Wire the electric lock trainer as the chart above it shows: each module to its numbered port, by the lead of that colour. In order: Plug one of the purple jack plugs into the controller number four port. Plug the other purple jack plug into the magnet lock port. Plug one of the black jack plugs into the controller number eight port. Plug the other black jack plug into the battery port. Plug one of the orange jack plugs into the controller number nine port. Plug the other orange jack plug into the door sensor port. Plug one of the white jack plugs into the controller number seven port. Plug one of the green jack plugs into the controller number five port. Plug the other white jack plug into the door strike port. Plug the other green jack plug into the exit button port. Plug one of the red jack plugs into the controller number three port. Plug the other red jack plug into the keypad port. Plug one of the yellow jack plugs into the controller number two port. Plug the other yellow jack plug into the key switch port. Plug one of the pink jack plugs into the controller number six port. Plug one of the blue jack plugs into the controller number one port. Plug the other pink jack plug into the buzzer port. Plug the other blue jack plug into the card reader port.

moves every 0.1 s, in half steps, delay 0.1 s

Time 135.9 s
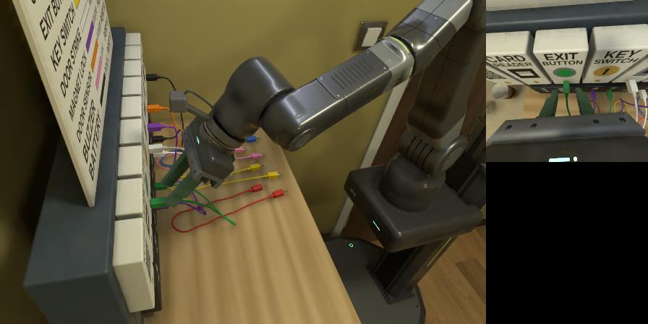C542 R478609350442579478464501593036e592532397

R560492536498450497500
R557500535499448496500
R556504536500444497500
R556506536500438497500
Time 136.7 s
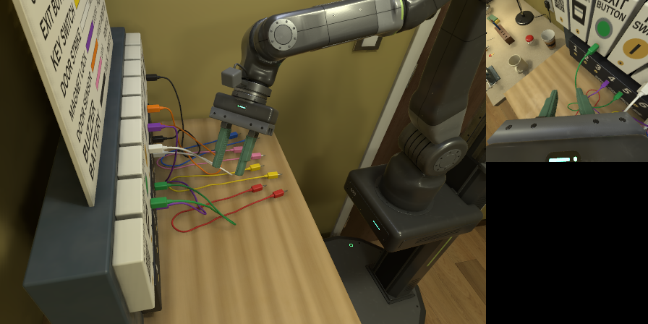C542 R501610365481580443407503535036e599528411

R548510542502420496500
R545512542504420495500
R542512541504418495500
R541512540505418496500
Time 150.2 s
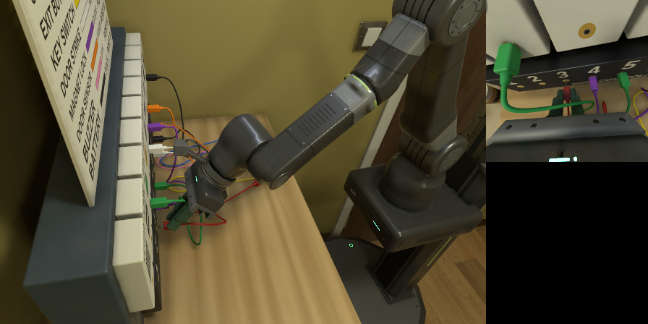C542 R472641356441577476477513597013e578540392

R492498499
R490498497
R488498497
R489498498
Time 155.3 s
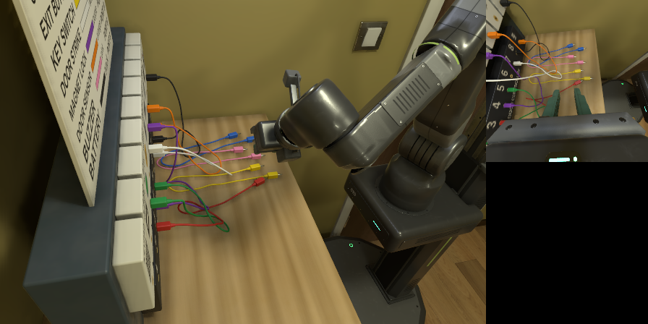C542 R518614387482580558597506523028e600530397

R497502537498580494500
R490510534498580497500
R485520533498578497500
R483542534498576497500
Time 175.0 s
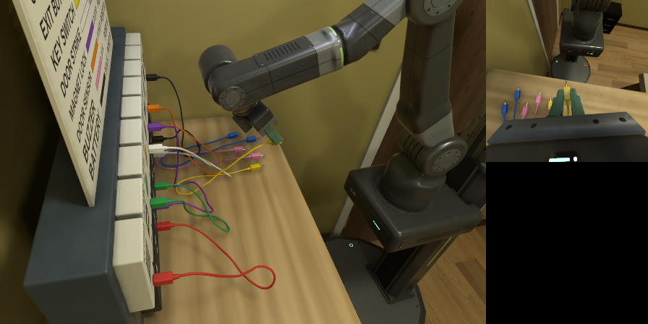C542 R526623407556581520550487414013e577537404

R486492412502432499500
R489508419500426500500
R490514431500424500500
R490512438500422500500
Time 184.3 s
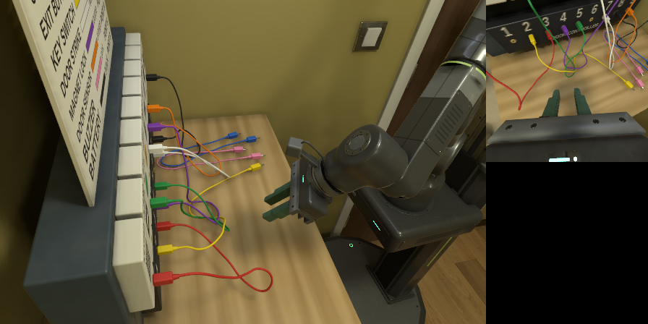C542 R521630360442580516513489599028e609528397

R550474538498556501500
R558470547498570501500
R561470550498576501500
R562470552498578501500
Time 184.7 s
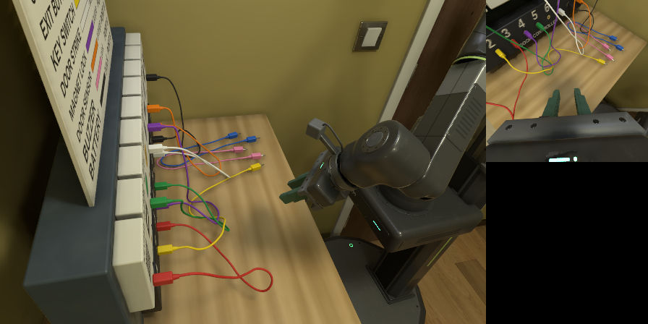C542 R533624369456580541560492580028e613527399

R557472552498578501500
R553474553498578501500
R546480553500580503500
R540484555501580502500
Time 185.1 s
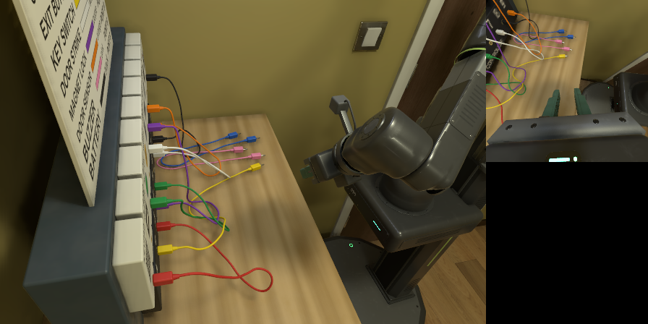C542 R544618380484580557594495534028e613527400

R533490555501580502500
R523494555501580502500
R513502555501580502500
R504508556502580503500
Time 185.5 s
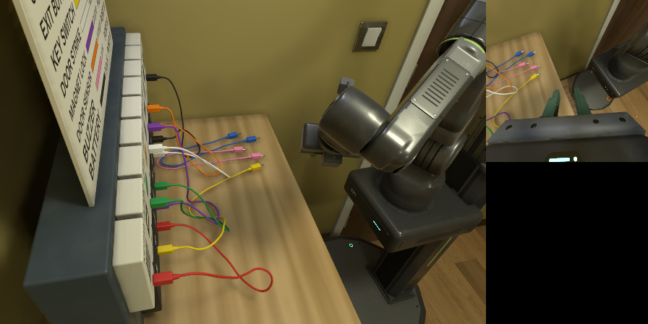C542 R549617390514580558598496483028e610527401

R492516557502578503500
R478524558501576502500
R458536558501570502500
R437548556504560502500
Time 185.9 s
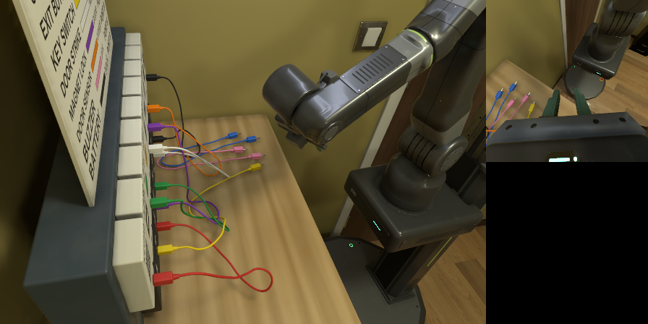C542 R545623404545580540568498427028e595530403

R420560546503542500500
R408568537501526502500
R403570530501514502500
R405568526501506502500
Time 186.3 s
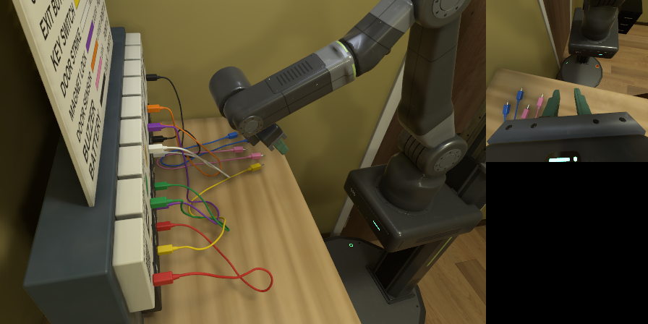C542 R528635412553580529549499413028e578537403

R422560519501502502500
R448548513500502503500
R472530505
R488518504
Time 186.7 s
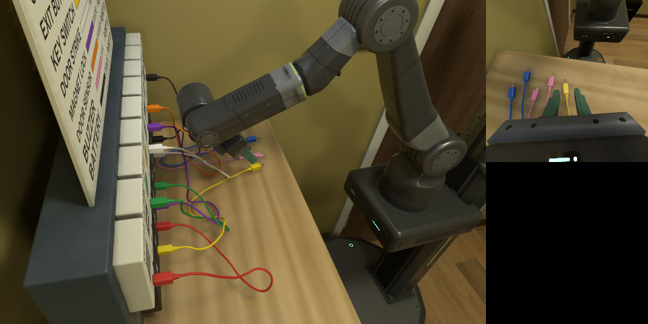C542 R513647416554580527546499411028e560549403

hold
R500502500
hold
R502498499
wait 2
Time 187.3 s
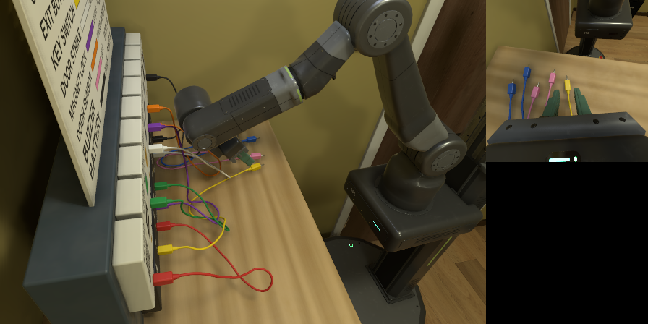C542 R512649416553580528547500412028e558551402

hold
R503498498
hold
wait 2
R505506504
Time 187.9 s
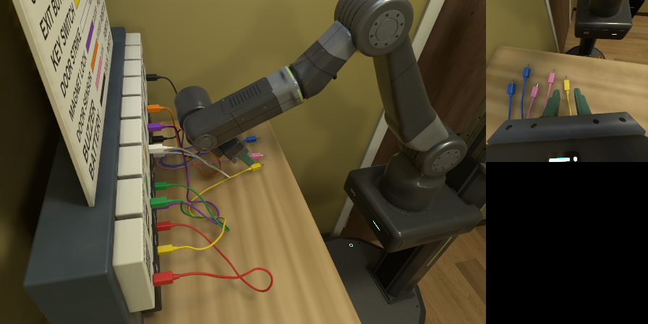C542 R512649416553580528547500412028e558551402

R512514506
R520526510498498501500
R524532512498498504500
R523530511
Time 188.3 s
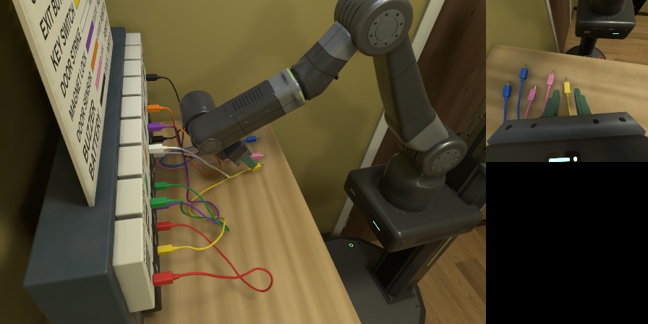C542 R515653417553580528548499412028e558551403

R519524509
R512518506
R508510504
R504502502500498503500
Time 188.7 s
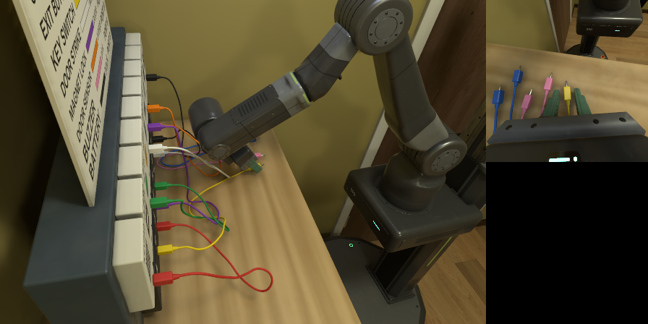C542 R518658419552581528548500412028e558551403

hold
R503498500500500500500
hold
R502500499500500500472
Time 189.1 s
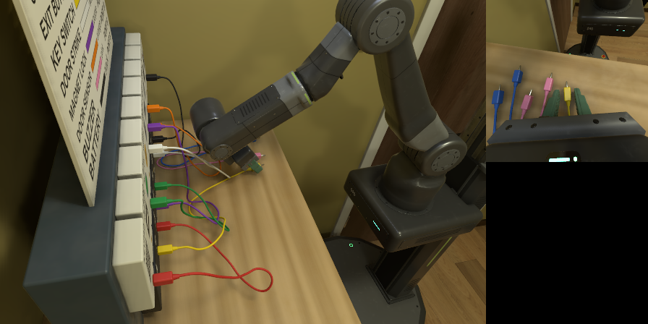C542 R518658419551581528548500412028e559550403

hold
hold
R503498500
hold
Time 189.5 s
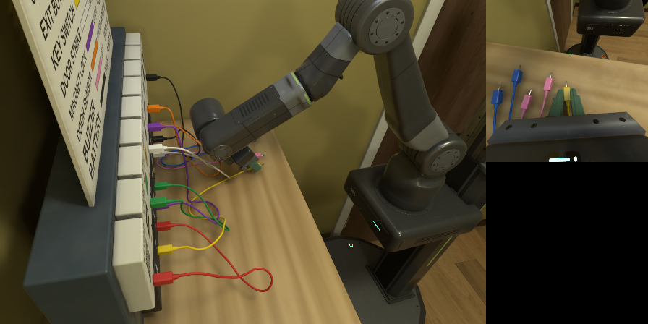C542 R518658419551581528548500412013e559550403

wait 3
R503492500
R500480500
R500458500
R500436500
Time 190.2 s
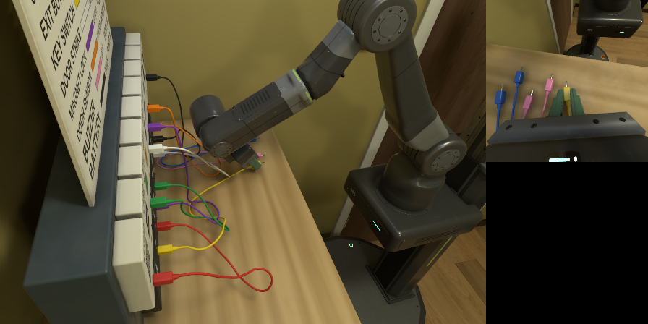C542 R518655419551581528548500412013e560549403

R497406500
R493384497500498500500
R489376491500488500500
R486382481499472498500
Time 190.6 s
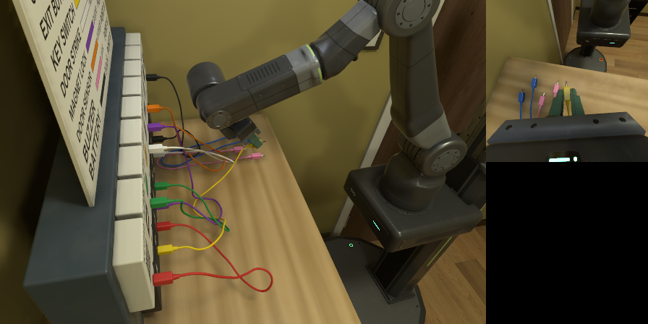C542 R517634419550582528550500413013e567543405

R481410467502450499500
R477442458502432499500
R476468453502422499500
R477480455500420500500
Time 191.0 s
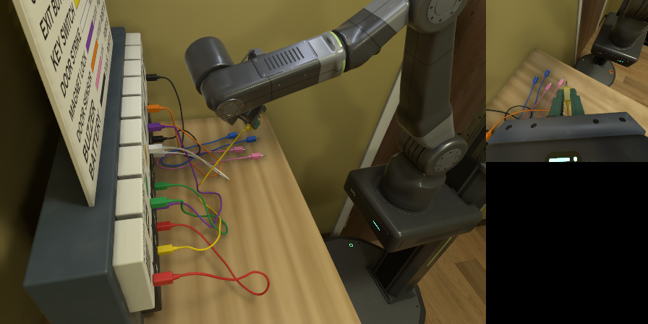C542 R511617410532581549584499446013e577538399

R478486456498420501500
R478488456498422501500
R480488455500422500500
R478486456501420502500
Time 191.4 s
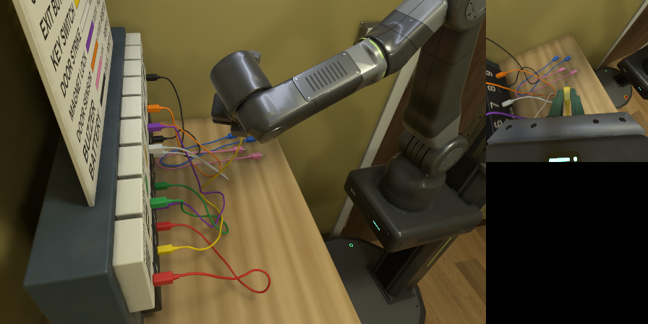C542 R506614400499581558600499502013e587534396

R478486456498420501500
R480488458498420501500
R480488458498420501500
R478488456498422501500
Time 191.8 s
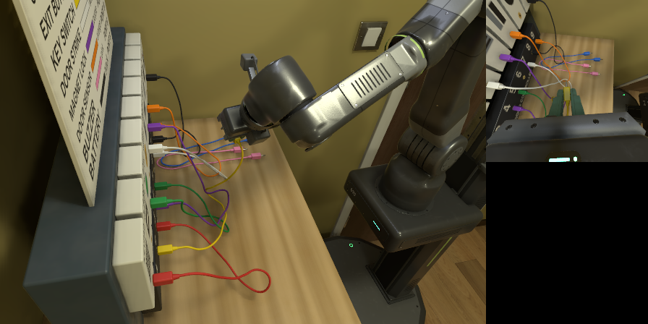C542 R501612391466581547581500559013e597530399

R478486456498422501500
R477486455498420501500
R476486453498420501500
R476486453500422500500
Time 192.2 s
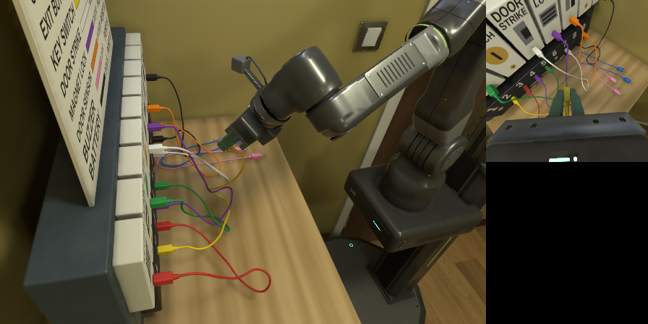C542 R497609382447581524541500591013e603528403

R472486454500426500500
R462488454497430500500
R438496456498444501500
R422504460500462500500
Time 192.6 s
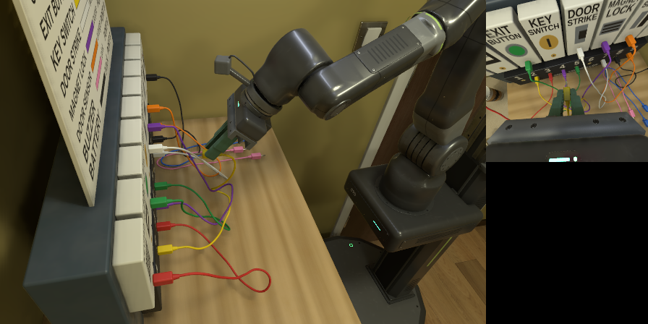C542 R487607370442581491485500599013e602528405

R425520471500480500500
R441530483
R466526495
R486516498
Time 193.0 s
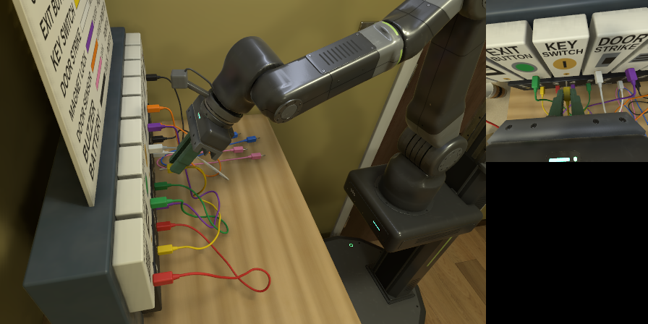C542 R473612366443581486476500597013e589533400

hold
hold
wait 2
R500500500
R497500500
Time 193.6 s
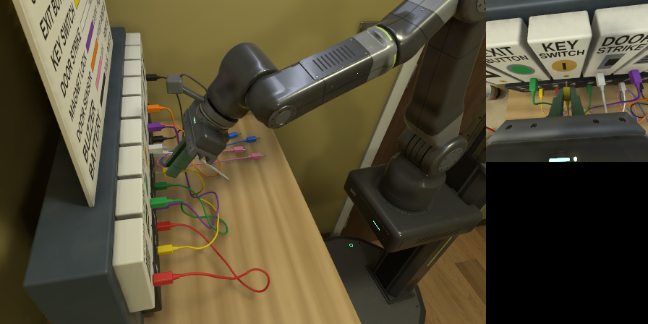C542 R473613366443581486477500597013e589533399

R493502500
R493502500
R493500500
R493498500
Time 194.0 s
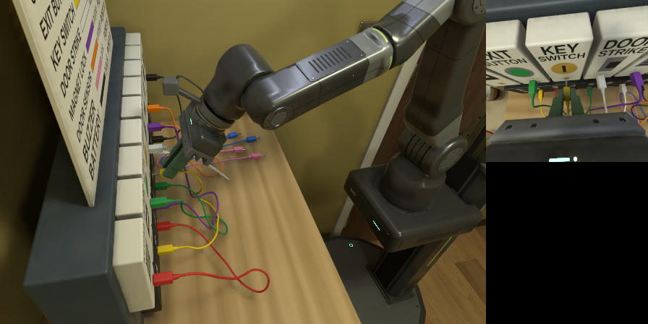C542 R471614365443581486477500597013e587534399

R492498499
R492498499
R492498499
R489500498
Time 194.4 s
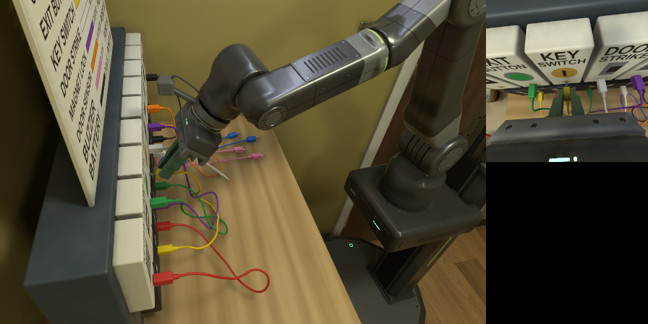C542 R470614365443581486477500597013e586535398

R489500498
R489500498
R489500498
R485500496
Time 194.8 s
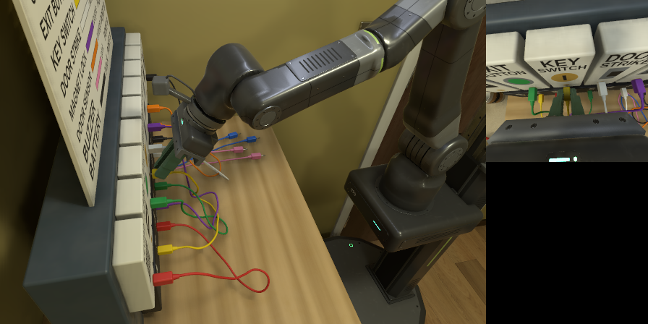C542 R468614364444582486477500597013e584535397

R483500497
R486500498
hold
R494500499
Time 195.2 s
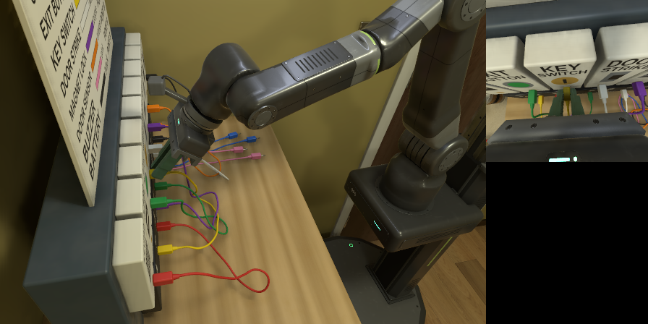C542 R467614364444582486477500597013e583536397

R497500500
hold
hold
R500500500500500500500
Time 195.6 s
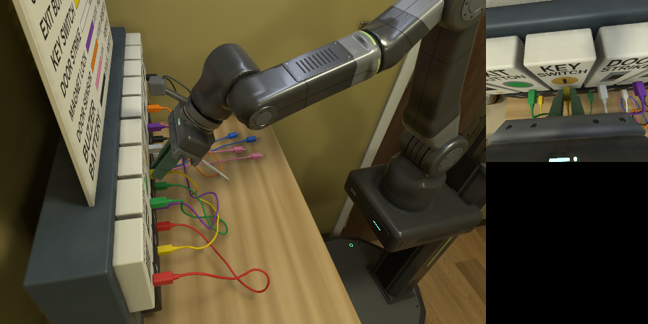C542 R467614364444582486477500597013e583536397

hold
hold
hold
R501498502
hold
hold
hold
R503498500500500500515
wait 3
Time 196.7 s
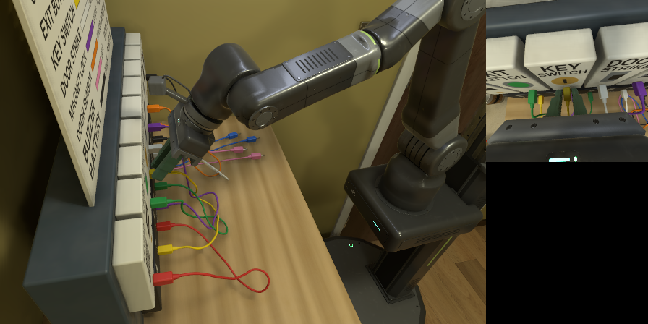C542 R467614364444582486477500597028e584536397

R501498502
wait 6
R502500503500500503500
hold
hold
